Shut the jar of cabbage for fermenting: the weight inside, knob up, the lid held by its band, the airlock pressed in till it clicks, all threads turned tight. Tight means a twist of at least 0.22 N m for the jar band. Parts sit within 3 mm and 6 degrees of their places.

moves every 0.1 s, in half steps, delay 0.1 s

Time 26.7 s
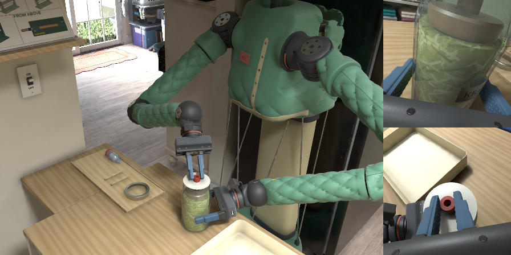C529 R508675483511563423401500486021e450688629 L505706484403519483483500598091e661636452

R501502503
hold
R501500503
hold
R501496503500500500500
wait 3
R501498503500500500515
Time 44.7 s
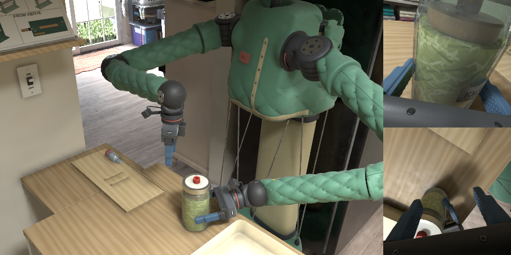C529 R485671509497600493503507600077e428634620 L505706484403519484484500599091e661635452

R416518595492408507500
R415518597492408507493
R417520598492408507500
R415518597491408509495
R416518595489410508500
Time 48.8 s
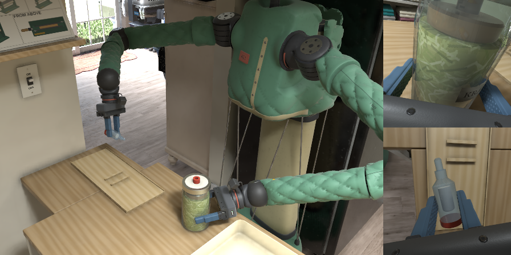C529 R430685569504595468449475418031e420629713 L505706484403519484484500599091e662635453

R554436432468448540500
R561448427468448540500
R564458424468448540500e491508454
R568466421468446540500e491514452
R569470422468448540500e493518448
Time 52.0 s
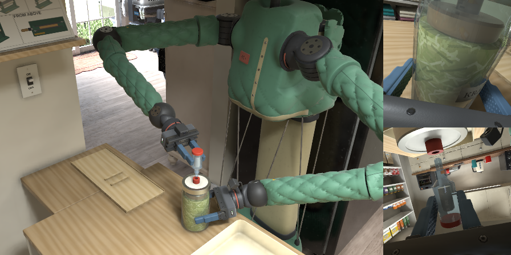C529 R509658483552528419584500555031e420610634 L505706484403519484484500599091e661635453

R498508504
R501510503
R501508503
R503510504
R502508505
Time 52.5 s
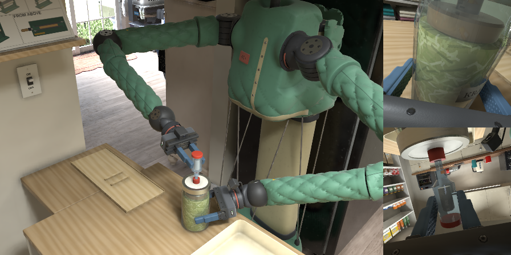C529 R508661483553527419584500555031e420613634 L505706484403519484484500599091e661635453

R502510505
R501508503
R501510503
R501508503
R500512504
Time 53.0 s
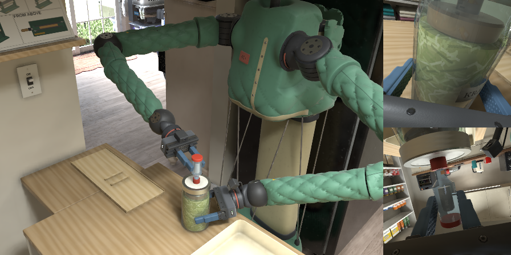C529 R508663483553527419584500555031e420615635 L505706484403519484484500599091e661635453

R501518503
R501522503
R501496503500500500500 L499498502
R501498503502500501500
hold
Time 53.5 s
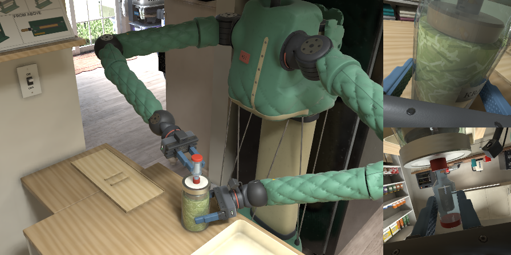C529 R508664483553526419584500555031e420618635 L505706484403519484484500599091e661636452

hold
hold
hold
R503494504
R503492504
hold
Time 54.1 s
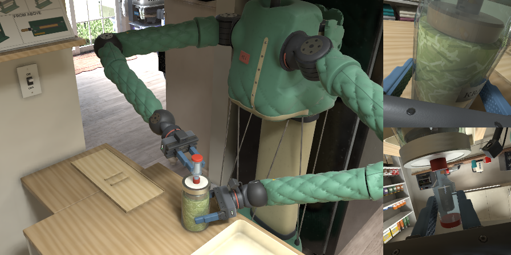C529 R508664483553527419584500555031e420616635 L505706484403519484484500599091e661636453

hold
R500496504 L501496503
hold
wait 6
R501496503500500500532 L501496503500500500519
hold
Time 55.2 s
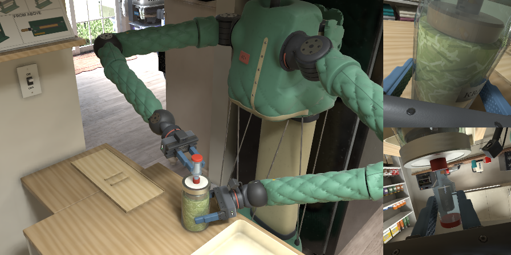C529 R508664483553527419584500555031e420616635 L505706484403519485484500599091e661635453

hold
hold
hold
hold
R498496508 L505498504
R490490522 L520498505
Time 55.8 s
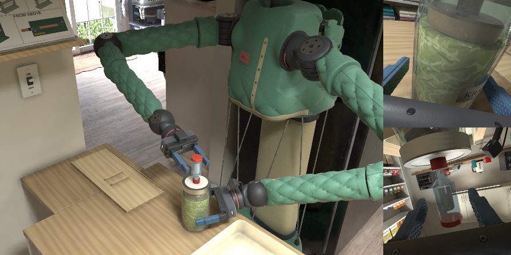C529 R508664483553527419584500555063e420615635 L505706484403519485484500599110e662635453

R477480540 L542496509
R460466567 L573486514
R451452587 L593470519
R447438590 L591446518
R451432581500500500500 L575428515
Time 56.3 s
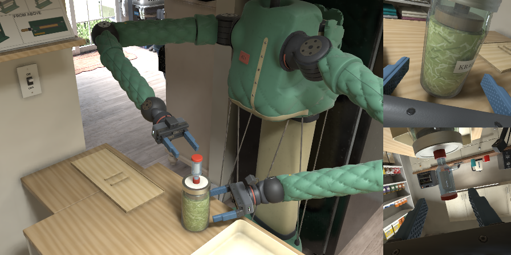C529 R499656498552527419584500555063e416607648 L521703487403519484484500599110e673629456

R461442559 L551436508
R475460535 L531458505
R489482515 L513478501
R496492505
hold
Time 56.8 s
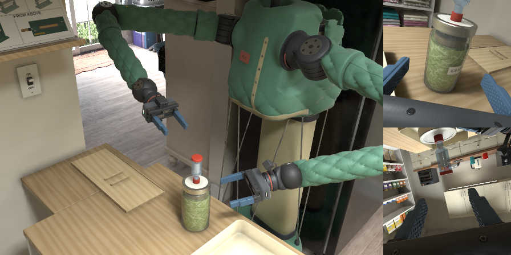C529 R492646508552527419584500554063e415590662 L531691488403519485484500599110e687617461

hold
hold
hold
R502496505
L500498504
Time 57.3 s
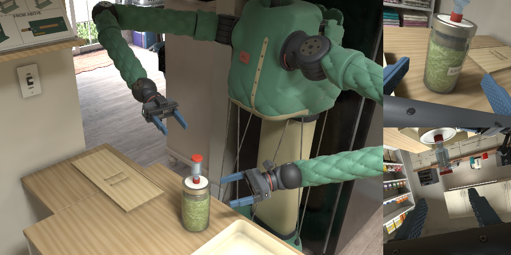C529 R492646509553527419584500555063e415590663 L531691488403519485484500599110e687617461

hold
L501496503
L501496503
hold
hold
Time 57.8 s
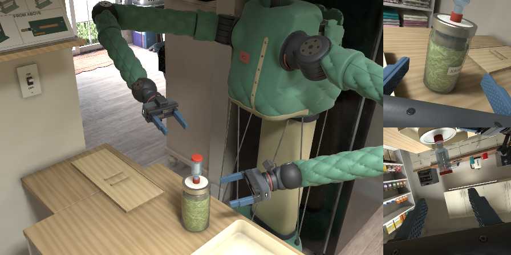C529 R492646509553527419584500555063e415590663 L531691488403519485484500599110e687617461

hold
hold
hold
hold
hold
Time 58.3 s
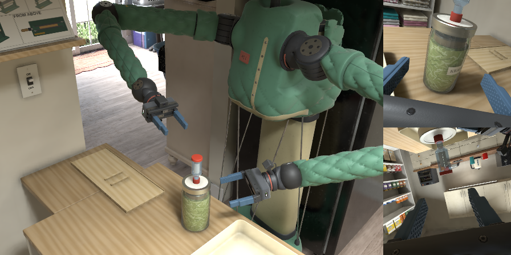C529 R492646509553527419584500555063e415590663 L531691488403519485484500599110e687617461

done
